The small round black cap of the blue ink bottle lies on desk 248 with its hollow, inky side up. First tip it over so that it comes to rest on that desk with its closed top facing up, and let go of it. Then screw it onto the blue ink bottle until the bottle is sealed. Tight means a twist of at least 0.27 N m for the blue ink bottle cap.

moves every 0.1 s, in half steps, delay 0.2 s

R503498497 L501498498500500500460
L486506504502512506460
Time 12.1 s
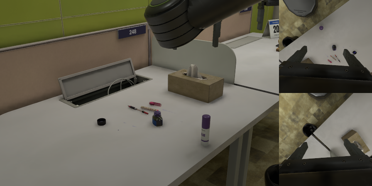C522 R624552522500600500401500488110e663523466 L539552459500600500401500488110e516522394

L464520513501530512460
L436536525499548521500
L412550533497566530500
L398556539493576535460
L395558540489578538460
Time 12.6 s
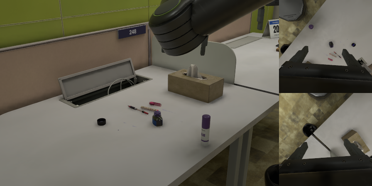C522 R624552522500600500401500488110e663523466 L528558463489599501402489515096e519526395

L395556540483576539472
L397554539480574540500
L397554541475574540500
L397554541469572541500
L395554542465568542500
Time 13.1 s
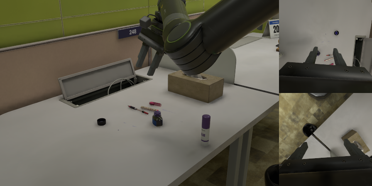C522 R624552522500600500401500488110e663523466 L499575475459591505444470577046e527538399

L397554541462566543500
L412546535463556539500
L431534528469544531500
L457518517480528520500
hold
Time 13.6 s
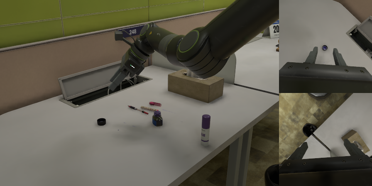C522 R624552523500600500401500488110e663523466 L472589485433574508505494600046e535543411

L499496498
hold
hold
hold
hold
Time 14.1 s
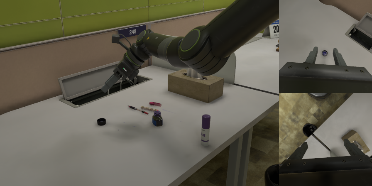C522 R624552522500600500401500488110e663524466 L468591487430571510514500599046e536543414

L504494499
hold
hold
hold
R503500497
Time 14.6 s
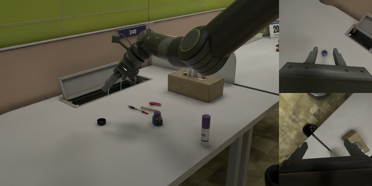C522 R624552522500600500401500488110e663523466 L468591487430571510514500599046e536543414

R503510497e501504504 L503506497e502508508
R503524497e499520504 L503522497e502526508
R503540497e499534504 L503538497e503540510
R501548498e501540502 L501548498e505544511
R501550498e501540502 L502550499e505542513
R503546497e501538502 L504544499e505542511
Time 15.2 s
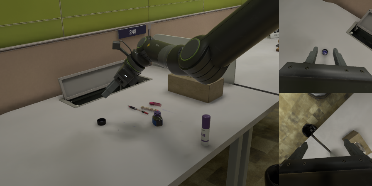C522 R624559522500600500401500488110e663529466 L468598487430571510514500599046e536549414

R503540497e501536504 L503538497e503540510
R503534495e500534506 L503534495e502540508
R503526497e500530508 L501524498e497538505
R503512497 L501510498
hold
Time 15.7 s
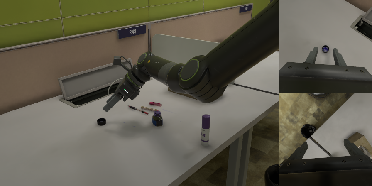C522 R624571522500600500401500488110e663541466 L468610487430571510514500599046e537561415

hold
hold
hold
L496514501
L488528503
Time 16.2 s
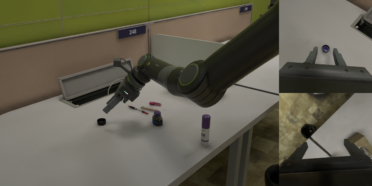C522 R624572522500600500401500488110e663543466 L468611487430571510514500599046e536563414

L486534502
L486534502
L486534502
L486532502
L490524501
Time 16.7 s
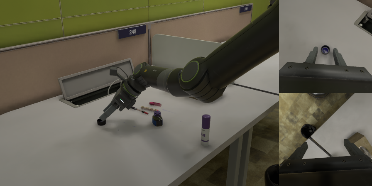C522 R624572522500600500401500488110e663543466 L464619488430571510514500599046e538563419

L496516499
hold
L503498497
hold
hold
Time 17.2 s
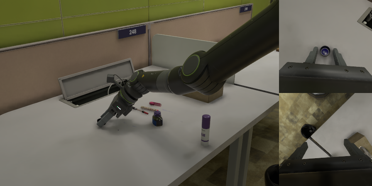C522 R624572522500600500401500488110e663544466 L461625489430571510514500599046e540561426

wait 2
L503500495
L503502495
hold
L503502495500500500500
hold
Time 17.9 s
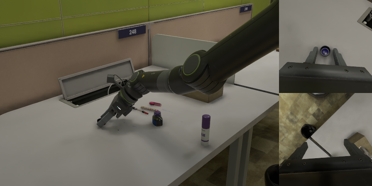C522 R624572522500600500401500488110e663543466 L461625489430571510514500599046e540560427

hold
L501500496
L501498496500500500480
L499496496
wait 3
L503496497500500500500
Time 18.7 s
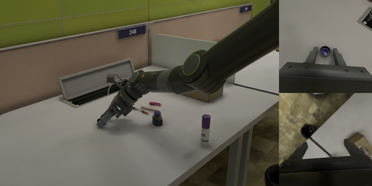C522 R624572522500600500401500488110e663543466 L461625489430571510514500599046e540560427

L505496497501498498500
L506488492509490485500
L509480485517480471494
L517474469526468456500
L531476453533460444500
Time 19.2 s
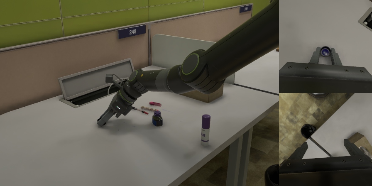C522 R624572522500600500401500488110e663543466 L461625488433574509510497599031e539560426

L544480437535458437500
L553484424537456435500
L557488419537456435500
L561494416535458437500
L559500418535458437500
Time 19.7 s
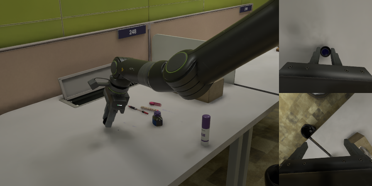C522 R624572522500600500401500488110e663544466 L470620475472595517467474591030e525555405

L557504423537456435500
L549508434537456435500
L538514447536456439500
L521516468530464449500
L511514485521474463500
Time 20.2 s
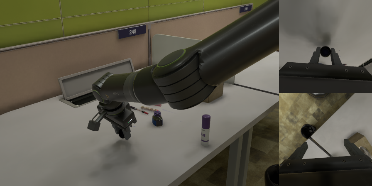C522 R624572522500600500401500488110e663543466 L485621455516587547421483559030e520547375

L508510498511486480500
L506506498504494493500
hold
hold
hold
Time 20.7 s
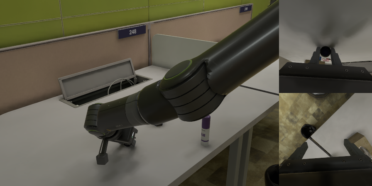C522 R624572522500600500401500488110e663543466 L488624451528570566408500539030e522551373

hold
L506502498498500501516
hold
hold
hold
hold
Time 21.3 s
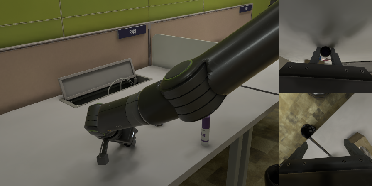C522 R624572522500600500401500488110e663543466 L488624451527570566408500538031e522551372

hold
L503494497499502502500
L503494497487502505500
L501494498472500511500
L502492499457500519500
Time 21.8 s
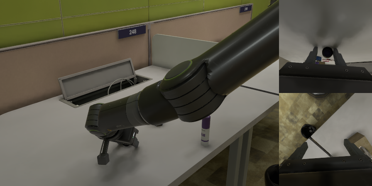C522 R624572522500600500401500488110e664543466 L488625451527572564408500539046e523551372

L504492499448500522500
L504494499444500525500
L499496498443500525500
L499496498443500525500
L502498499443498525500
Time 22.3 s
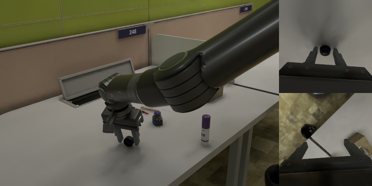C522 R624572522500600500401500488110e663543466 L488624451511596526408500540046e520548376

L501500498441498526500
L501502498441500526500
L503504497441500526500
L505504497442500523500
L507504496451500519500
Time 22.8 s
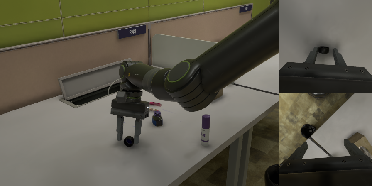C522 R624572522500600500401500488110e663543466 L487624451488595473408499539046e527558399

L507502496464502513500
L505500495479502507500
hold
hold
L503498497
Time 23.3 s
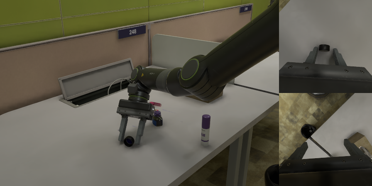C522 R624572523500600500401500488110e663544466 L488625451476579443408500539046e538562421

hold
L507496496
L509496494500500500480
hold
hold
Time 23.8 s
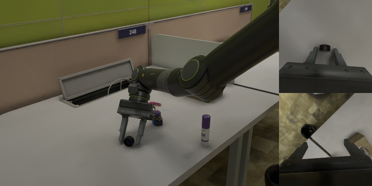C522 R624572522500600500401500488110e663544466 L488625451476579443408500539046e538562421

hold
hold
hold
L502496499504500501500
L502494499517492504494
L501492498533482506500
